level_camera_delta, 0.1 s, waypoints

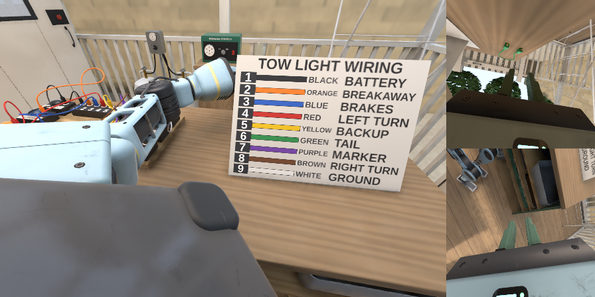R 403 236 -270, -17 81 56, 23 -52 82, 21. L 257 278 632, 89 46 0, 0 0 100, 26. Base. Head 63 39. Camera 1218, 0 63 78, 100 0 0

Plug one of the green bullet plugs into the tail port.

R501500500499501500500 L527512498501501503500 B500500500 E499500
